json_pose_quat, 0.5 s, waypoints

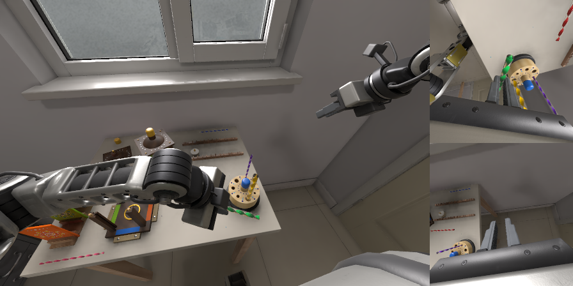R 390 -420 255, 57 -1 -82, -2 -100 0, 18. L 265 -82 106, 2 -45 -89, 83 -48 27, 9. Base. Camera 120 -21 472, 71 -18 -68, -25 -97 0
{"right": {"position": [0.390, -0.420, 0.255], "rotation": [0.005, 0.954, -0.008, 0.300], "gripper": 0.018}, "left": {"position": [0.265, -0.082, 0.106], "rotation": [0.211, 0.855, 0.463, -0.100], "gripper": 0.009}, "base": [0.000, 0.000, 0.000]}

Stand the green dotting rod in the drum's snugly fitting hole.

{"left": {"position": [0.286, -0.100, 0.183], "rotation": [0.266, 0.944, 0.194, -0.011], "gripper": 0.000}}
